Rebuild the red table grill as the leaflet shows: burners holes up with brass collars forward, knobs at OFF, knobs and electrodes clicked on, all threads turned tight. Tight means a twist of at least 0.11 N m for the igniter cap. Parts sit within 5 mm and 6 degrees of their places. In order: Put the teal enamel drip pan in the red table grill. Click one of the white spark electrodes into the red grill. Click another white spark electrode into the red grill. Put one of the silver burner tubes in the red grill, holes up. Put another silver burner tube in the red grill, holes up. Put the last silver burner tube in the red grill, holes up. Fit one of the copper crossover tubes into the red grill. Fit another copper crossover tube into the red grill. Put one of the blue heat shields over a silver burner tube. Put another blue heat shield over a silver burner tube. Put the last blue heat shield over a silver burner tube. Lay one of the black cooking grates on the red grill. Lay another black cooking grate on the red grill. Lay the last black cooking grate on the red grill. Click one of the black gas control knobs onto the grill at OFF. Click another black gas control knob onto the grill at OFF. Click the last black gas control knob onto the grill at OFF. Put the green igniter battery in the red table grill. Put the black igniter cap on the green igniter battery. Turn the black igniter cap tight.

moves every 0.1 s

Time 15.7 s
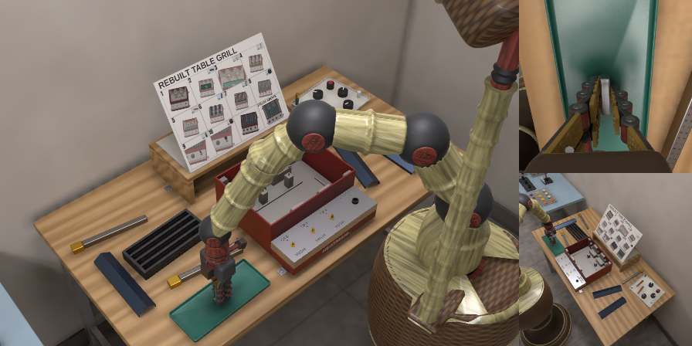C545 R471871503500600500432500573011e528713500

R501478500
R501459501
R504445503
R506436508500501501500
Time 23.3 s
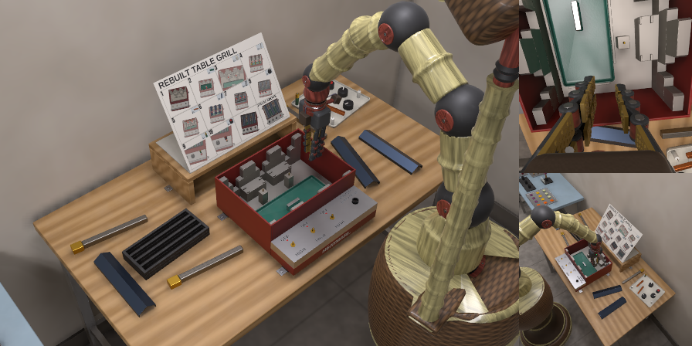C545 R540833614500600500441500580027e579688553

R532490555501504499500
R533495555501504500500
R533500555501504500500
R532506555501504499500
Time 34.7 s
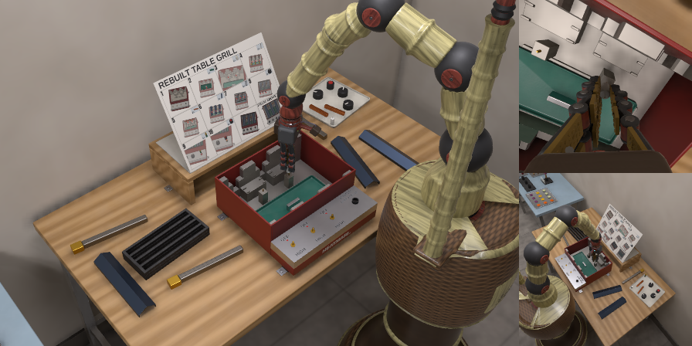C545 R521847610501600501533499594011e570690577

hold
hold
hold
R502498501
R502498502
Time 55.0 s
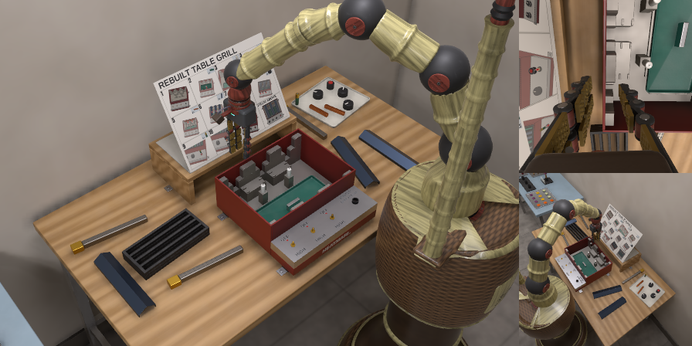C545 R483827605500600500569500428035e559692571

B501508500
B502517500
B503527500
B504536500
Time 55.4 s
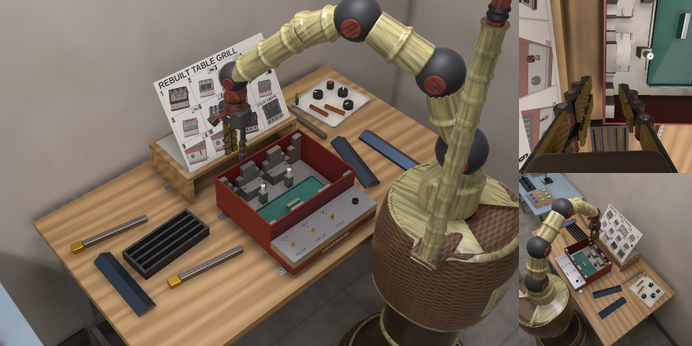C545 R479827601500600500569500428035e554692567

B506544500
B506551500
B507557500
B507561500
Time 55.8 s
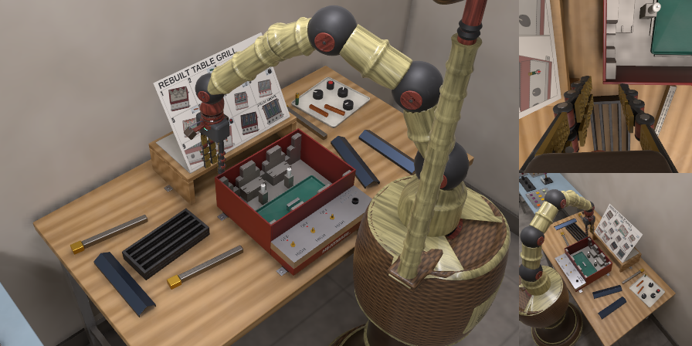C545 R463827587500600500569500428035e538692553

B508565500
B508567501
B508568501
B508567500
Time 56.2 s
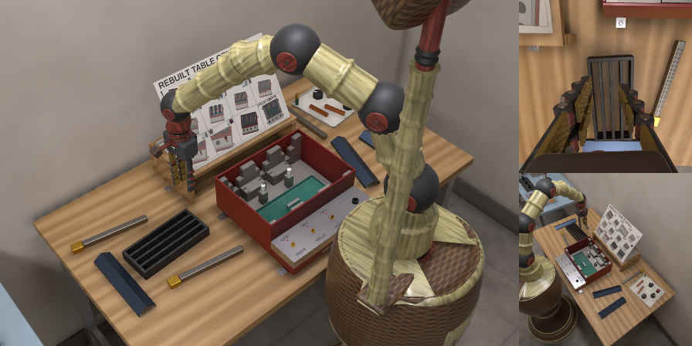C545 R441827568500600500570500428035e517692534

B508565500
B507561500
B506557500
B506551500
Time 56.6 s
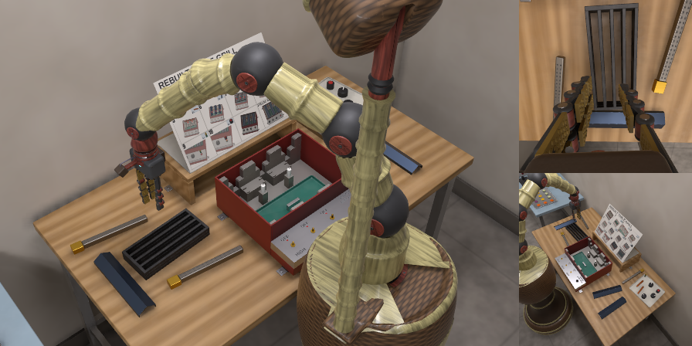C545 R422827551500600500570500428035e497692517

B505543500
B504535500
B503526500
B502517500
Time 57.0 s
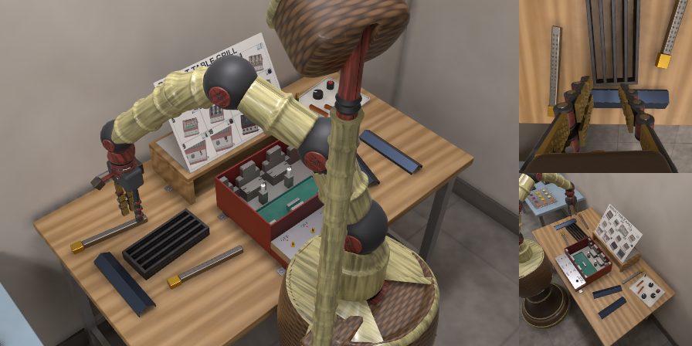C545 R410827541500600500570500428035e486691507

B501508500
hold
hold
hold
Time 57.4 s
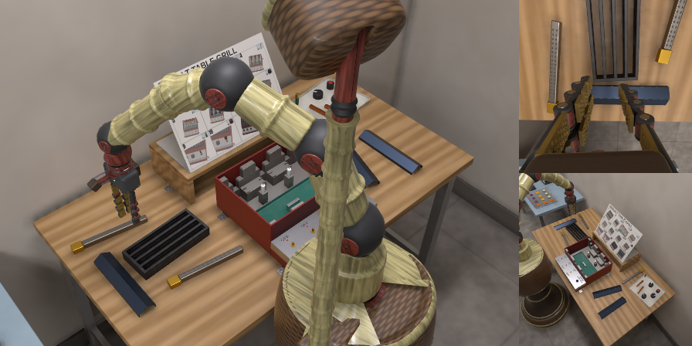C545 R409827540500600500570500428035e484691506

hold
R495505503500501500500
R488513510500502500500
R477525520500505500500
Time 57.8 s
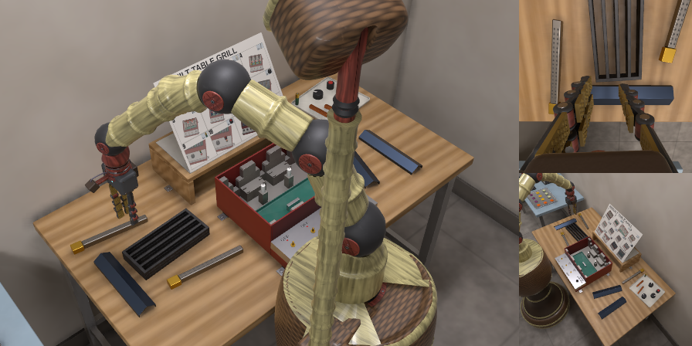C545 R406830541501600500569500427035e481695507

R468535527500508500500
R464542529500510501500
R464544529500510501500
R469539525501509501500
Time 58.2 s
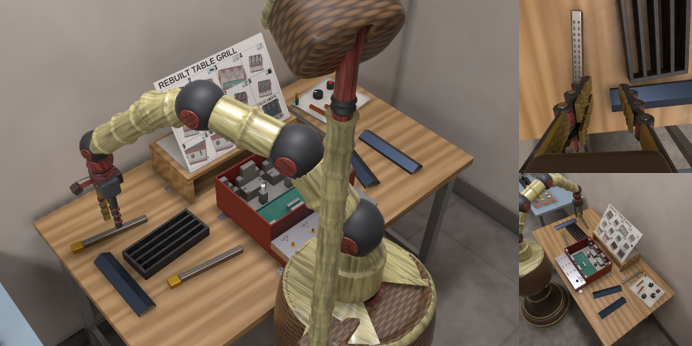C545 R391847553502600499559498419035e467715516

R475533520501507502500
R484523513501504502500
R493514507501502502500
R498506503
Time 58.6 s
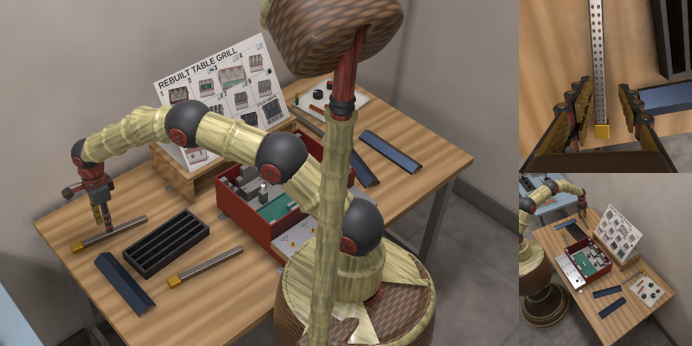C545 R383859559501600499553499415035e461730520

hold
hold
hold
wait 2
R501497499
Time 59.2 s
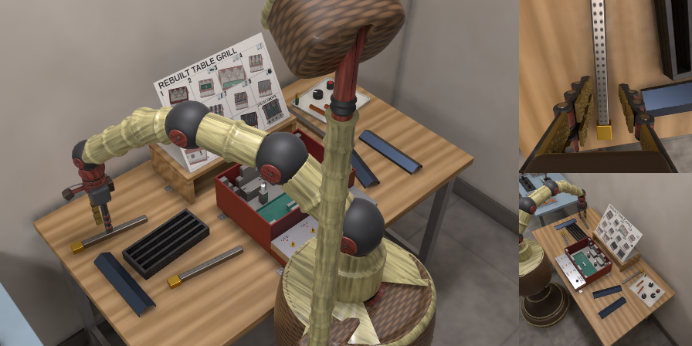C545 R383860559500600500553500415035e461730520

hold
hold
hold
R502502502
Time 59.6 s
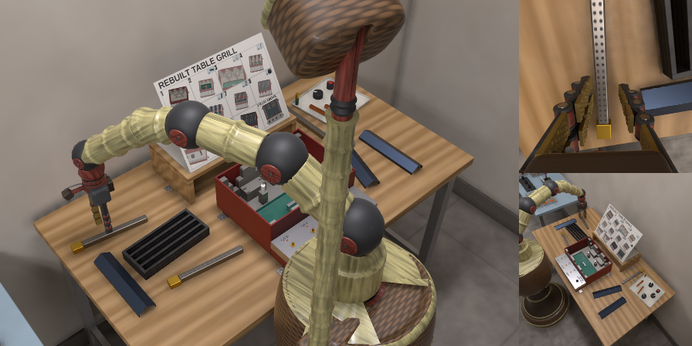C545 R382859559500600500553500415035e461730520

R501507504
R501515504
R501520503500501500500
R502520501
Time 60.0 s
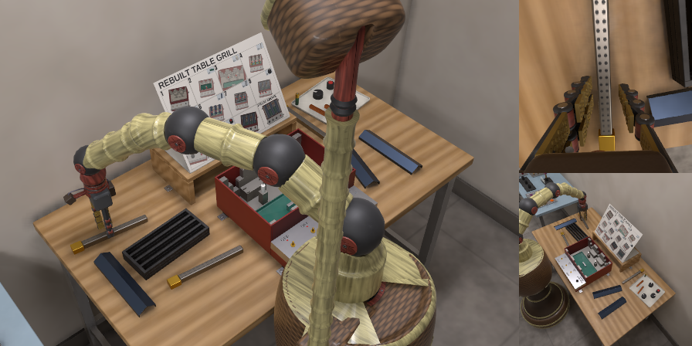C545 R382867561501600500552499415035e460736522

R501515500
R502509500
R502505500
R502502500
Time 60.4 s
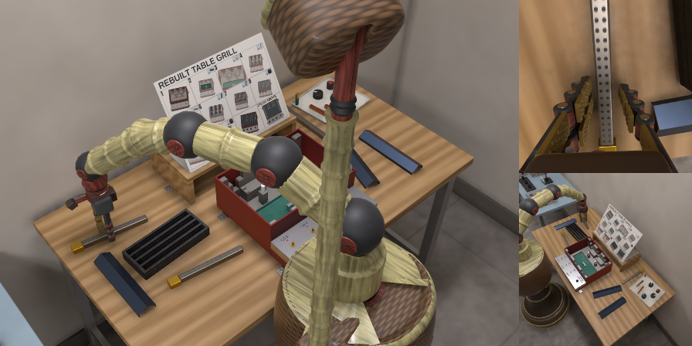C545 R382871561501600500552500415035e459739522

hold
hold
R501497500500500500474
hold
hold
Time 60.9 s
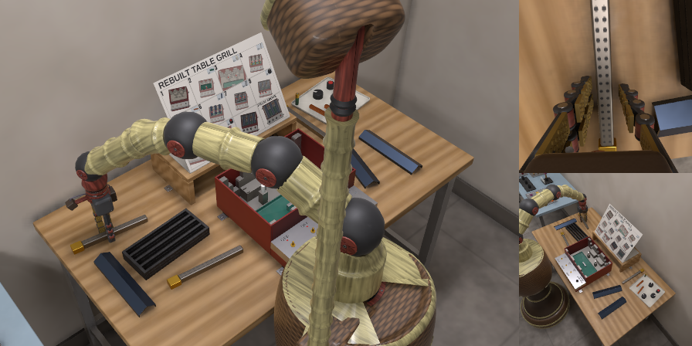C545 R382871561501600500552500415035e459740522

hold
hold
hold
hold
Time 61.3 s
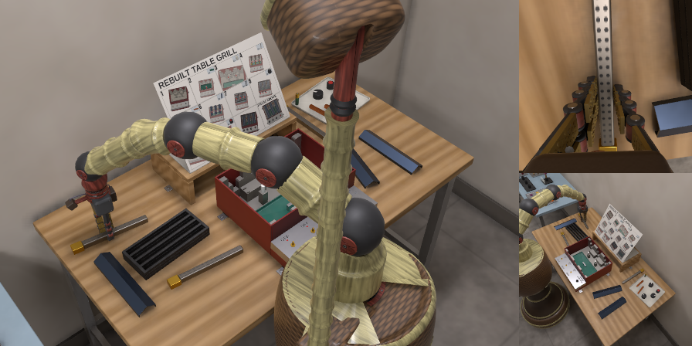C545 R382872561501600500552500415020e459740522

hold
hold
hold
hold
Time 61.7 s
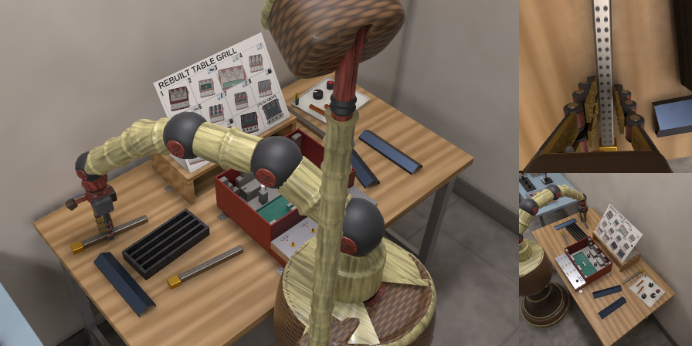C545 R382872561501600500552500415019e459740522

hold
R502489499500499500500
R505479499500498500500
R516465499500493501500
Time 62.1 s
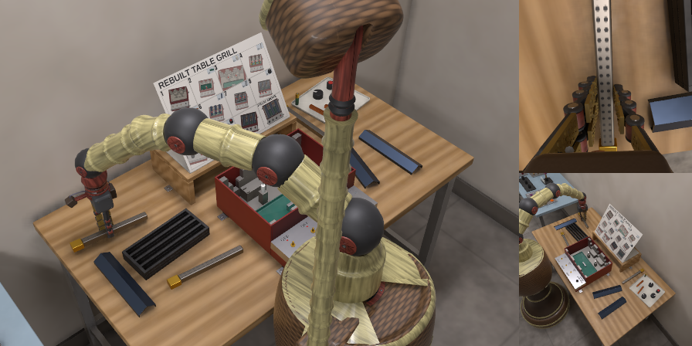C545 R383867561500600500554500416019e460736522

R532458497500487500500
R546458494500482500500
R554465491500479499500
R558472489499476499500
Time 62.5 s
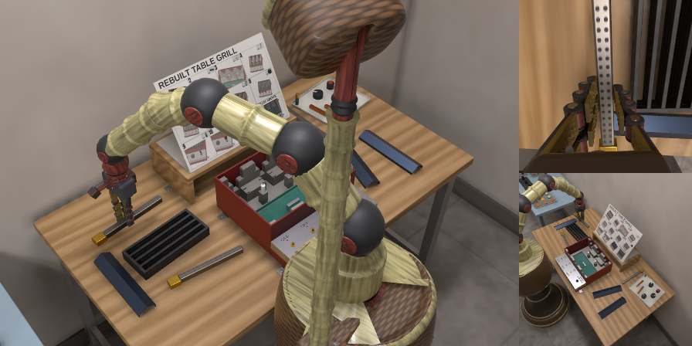C545 R403851558499600501575501434019e471714519

R558475490499475498500
R559477492500474498500
R559478493500473498500
R560479496500473499500
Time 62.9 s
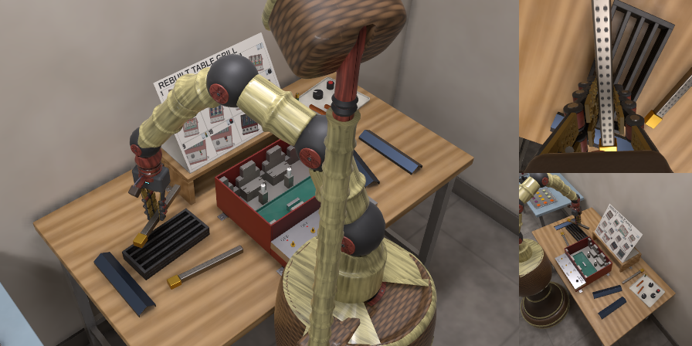C545 R427842554500600501594501467019e486697516

R560481499499472499500
R561483504499472499500
R560484508500472498500
R560485513500473498500
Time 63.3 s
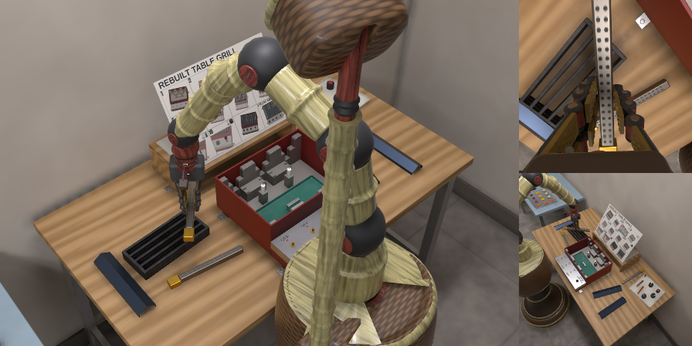C545 R452836557499600500600501507019e502686515

R560486516500473499500
R560487520500474499500
R560488522501475499500
R559490524501476499500
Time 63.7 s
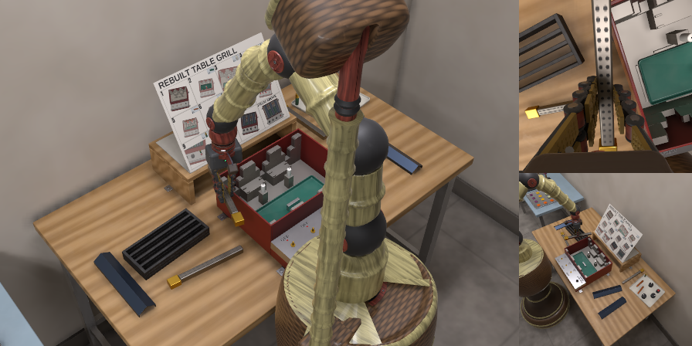C545 R476831565499600500590501543019e517679515

R558493524501478498500
R552497521500482498500
R543501516500487498500
R528504510501491499500
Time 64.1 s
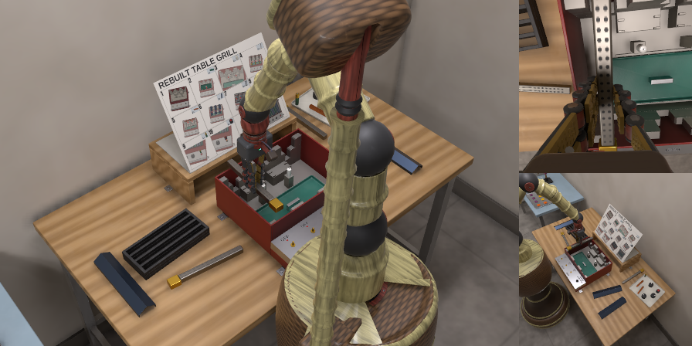C545 R496831573500600499578501563019e527677518

R516506505501495499500
R507504501
hold
hold
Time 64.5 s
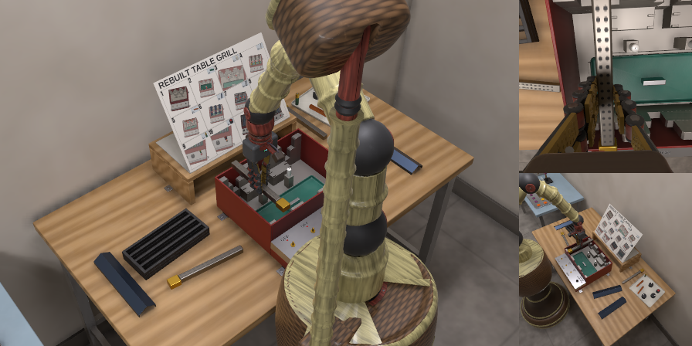C545 R498833574500600500576500565019e528678520

hold
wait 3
R500499499
hold
R500498499500499500500
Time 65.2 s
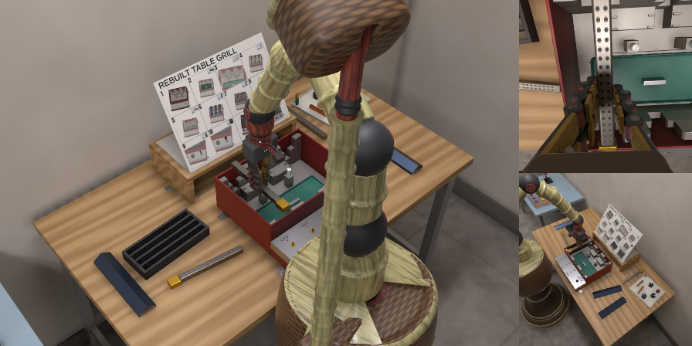C545 R498833574500600500576500565019e528678520

hold
hold
R500504499
R499512498
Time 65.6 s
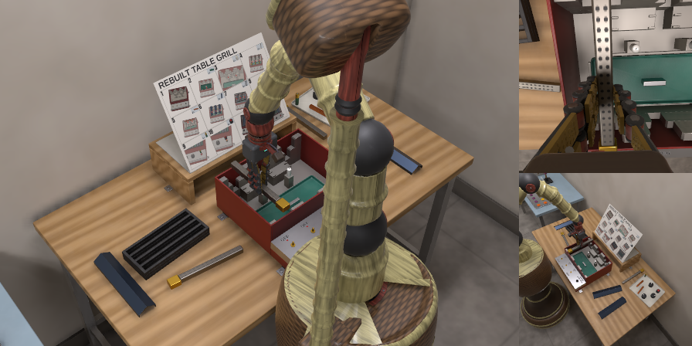C545 R498833574500600500575500566019e527679520

R499523498
R500531499
R501535499
R501533500
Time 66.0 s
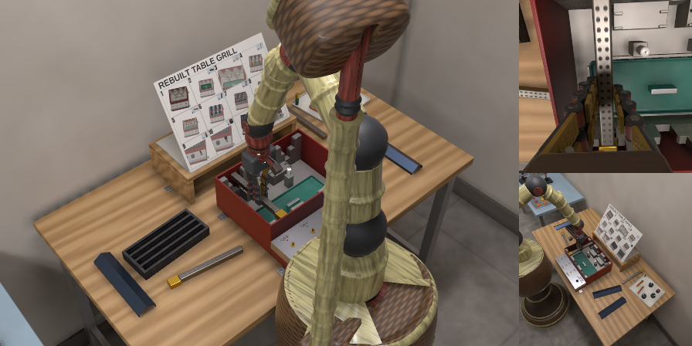C545 R497846574501600499575500566019e523686528

R501527499
R501520499
R501513499
R501507499
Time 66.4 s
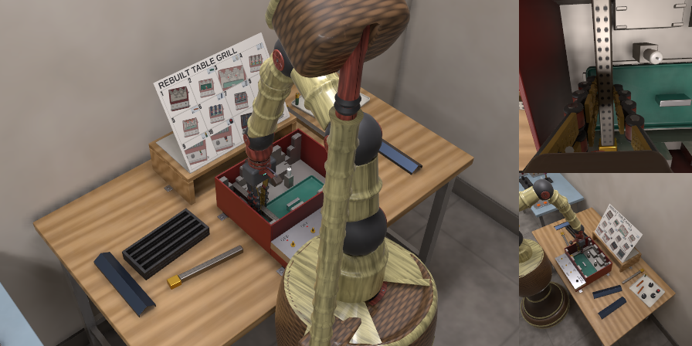C545 R498856574500600500575500566019e520693534

R501502499
hold
hold
R500499499500500500510
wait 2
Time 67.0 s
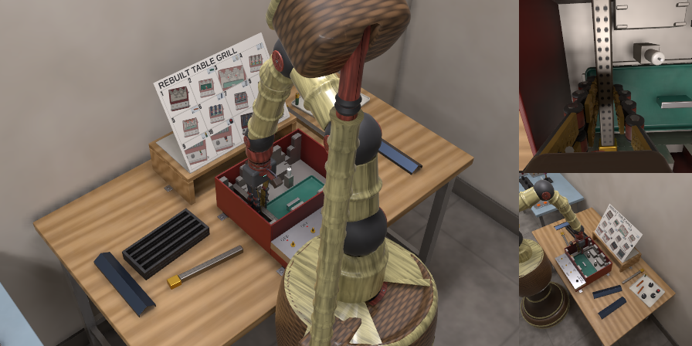C545 R498857574500600500575500566019e520693534

hold
R501499499
hold
R501494499
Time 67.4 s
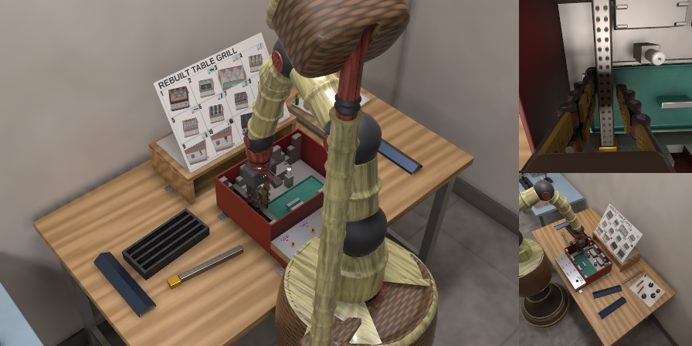C545 R498857574500600500575500566029e520694534

R500485499
R500470499501504500506
R499454498501511500500
R496444494500519500500
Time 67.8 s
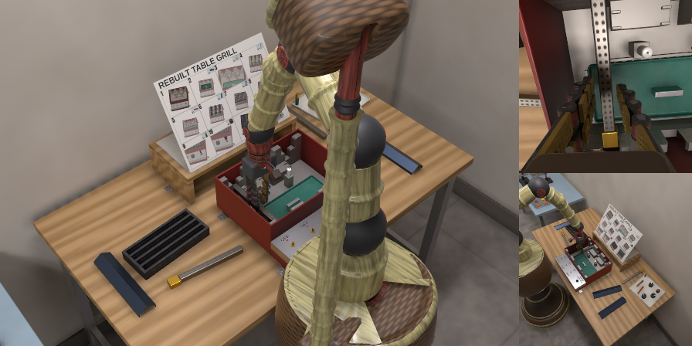C545 R497846574500600501580499560029e523686527

R492441490499525500500
R484449482499530500500
R475461473499532500500
R468480466499533500500
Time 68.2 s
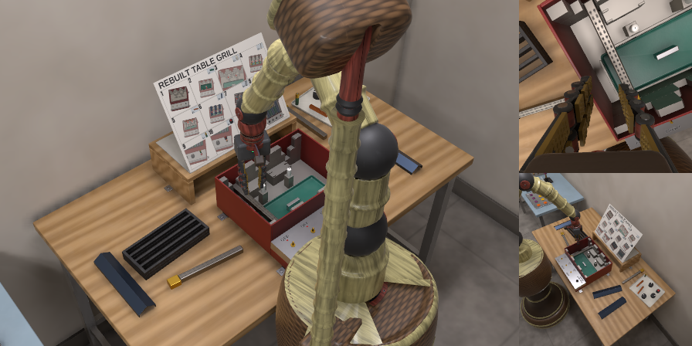C545 R491825567500600501597500523035e527674512

R465499462499534500500
R466515462499534500500
R468525464499534501500
R470530466499534501500
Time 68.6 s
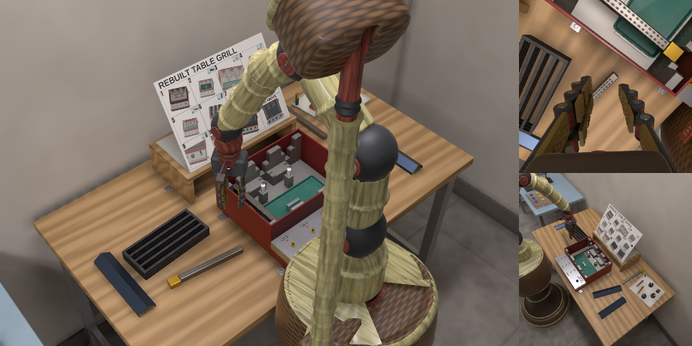C545 R477830552502600501597499475035e520675507

R471534467499534502500
R472537468500533502500
R473540468500531501500
R476540471499527501500
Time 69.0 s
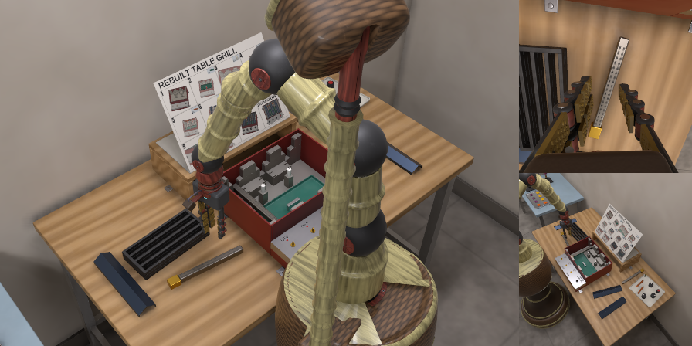C545 R465845538502600501574499433035e505684508

R480537477499522502500
R486529483500516502500
R492520489500510502500
R497511494500505501500
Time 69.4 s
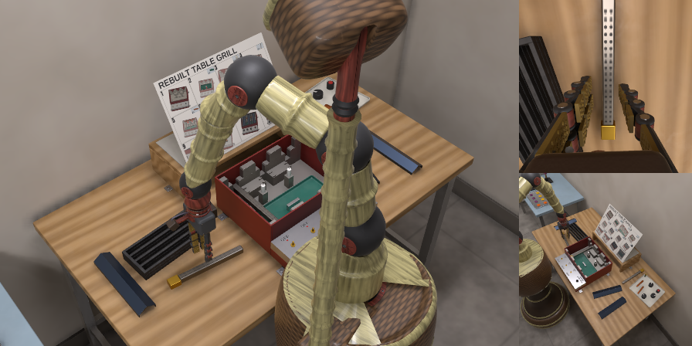C545 R458858531501600501556500417035e495693508

R500504498500502501500
hold
hold
R502503499
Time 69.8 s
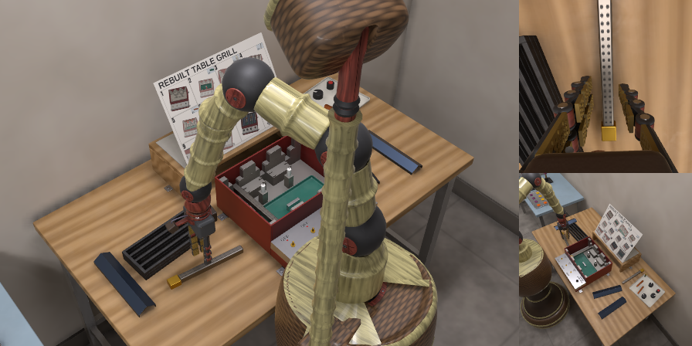C545 R458859530501600501554500416035e494694509

R502508498
R502515497500501500500
R501520498
R502520499
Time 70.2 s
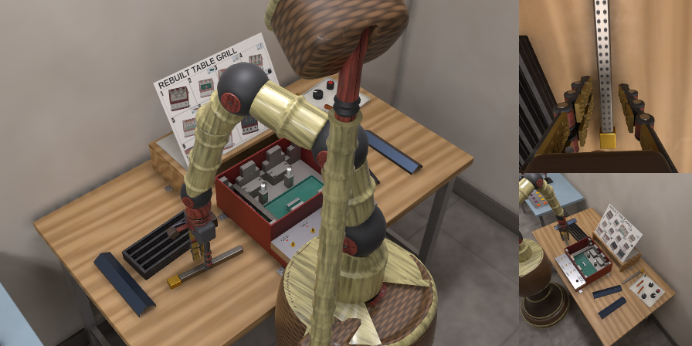C545 R458866529501600501554500416035e491699510

R502516500
R501510500500500501500
R502505500
R501501500
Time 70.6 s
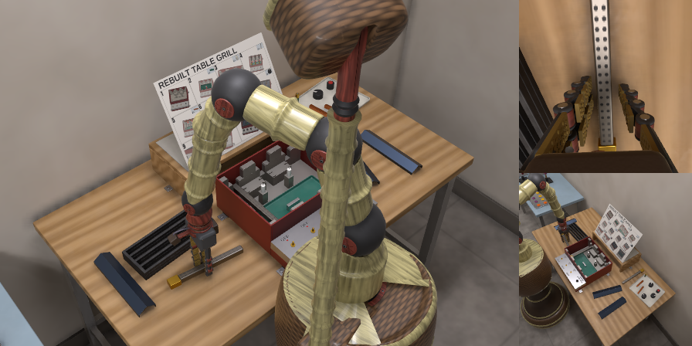C545 R458871529501600500553500415035e488703512

hold
hold
R502499500500500500474
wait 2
R501498500
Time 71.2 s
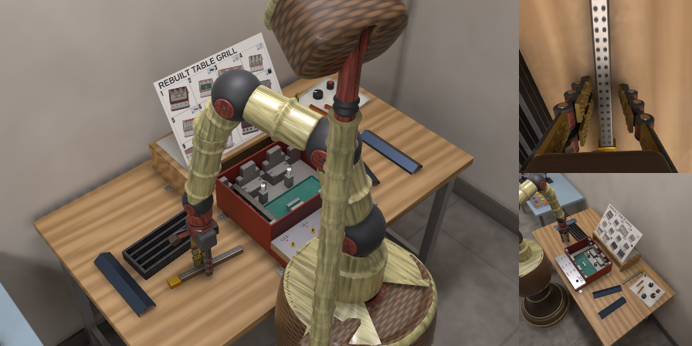C545 R458872529501600500553500415033e488703512

hold
hold
hold
hold
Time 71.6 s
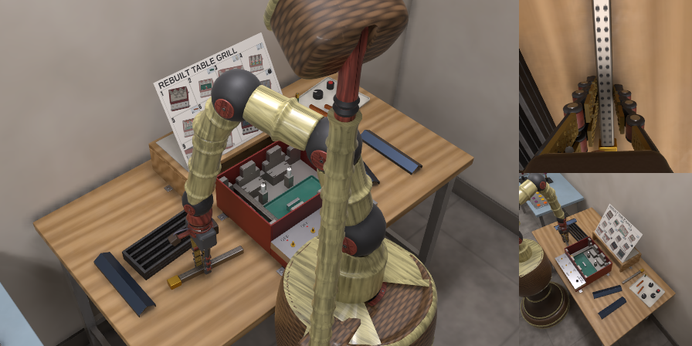C545 R458872529501600500553500415020e488703512

hold
hold
hold
hold
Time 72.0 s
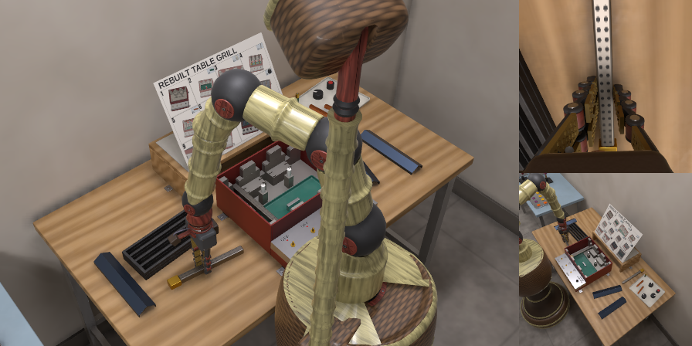C545 R458872529501600500554500416019e488703512

R501490500
R501479500500498500500
R502462501500493500500
R504449502500487500500
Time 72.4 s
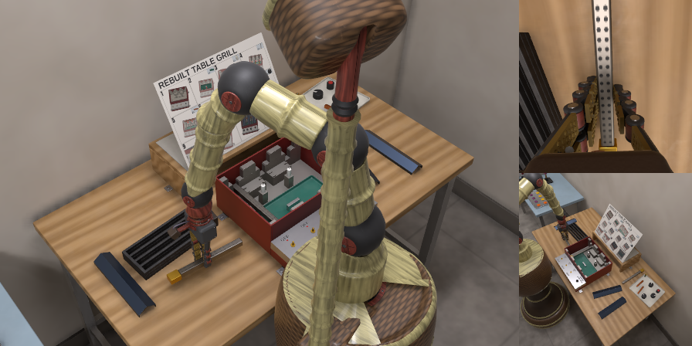C545 R458861529500600501559500419019e492697509

R506441505500482500500
R509439509499479500500
R514441514499477499500
R518444518499475499500
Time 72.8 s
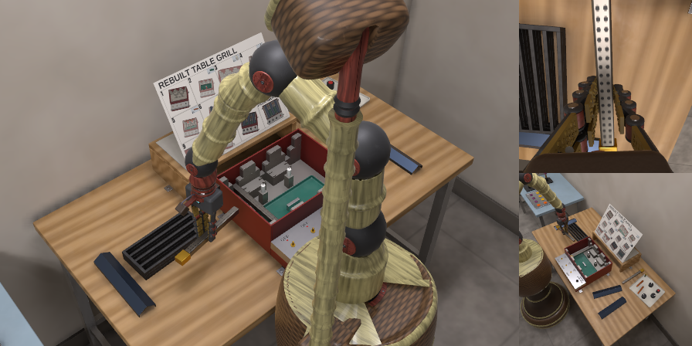C545 R462837534499600500581501442019e508680503

R523449524500474499500
R528455529500473499500
R535464533500473498500
R538472538500473499500
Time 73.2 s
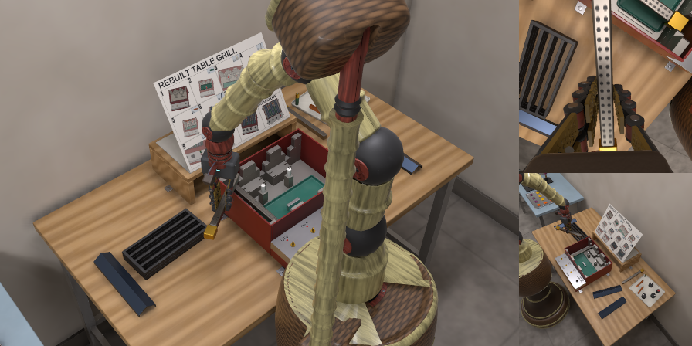C545 R474820546500600500597500477019e523671500

R541482541501472499500
R542490542501472499500
R543498542501473499500
R543503543501473499500
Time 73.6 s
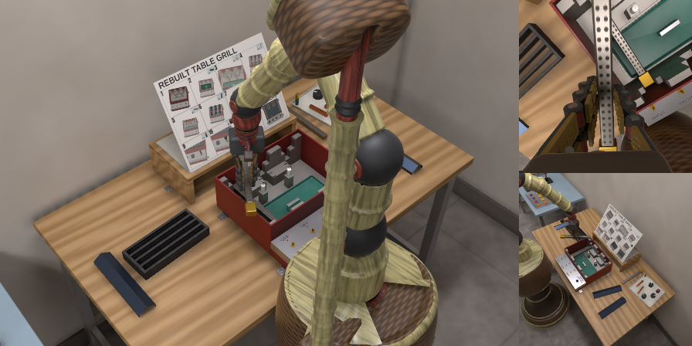C545 R491817564499600499598501517019e531670505

R543509543501474499500
R543513543501475498500
R542517542501477499500
R540520539501479499500
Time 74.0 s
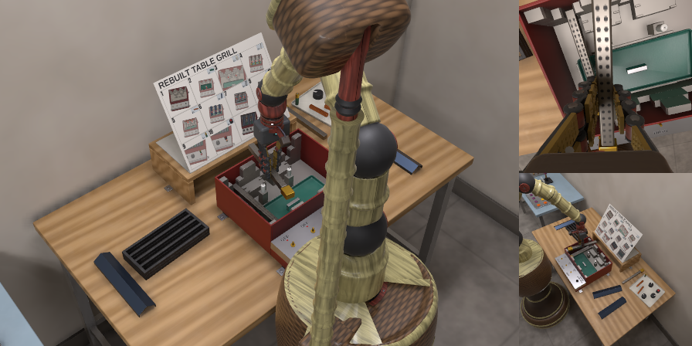C545 R508824582499600498586501551019e534674517

R535521533502482499500
R528519526502486499500
R518515516501491499500
R510510508501495499500
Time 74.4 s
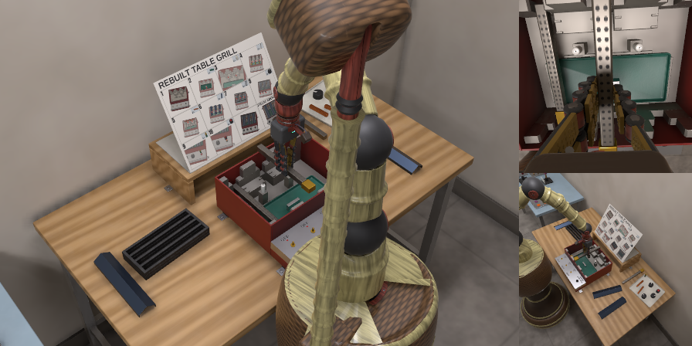C545 R518832591500600499576501565019e536680528

R504504503
R502500500
hold
hold
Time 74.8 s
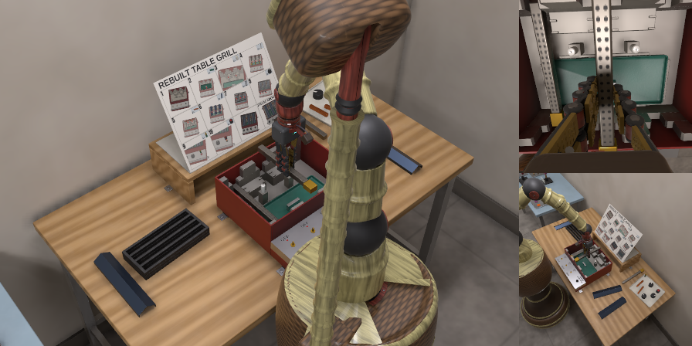C545 R518833592501600500575500566019e536681530

R500504499
R501511499
R501523499
R500531499
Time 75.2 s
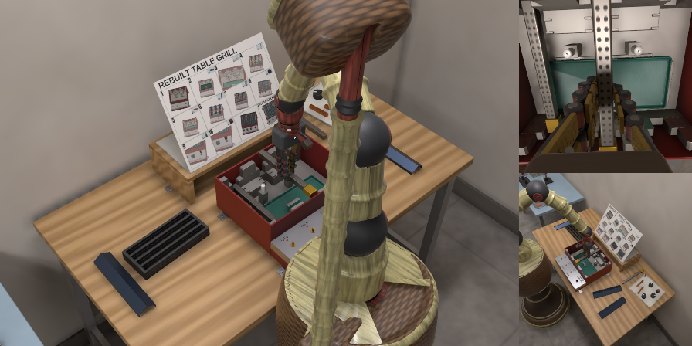C545 R519840592501600499575500566019e536684533

R500535498
R500533499
R501528498
R501521499
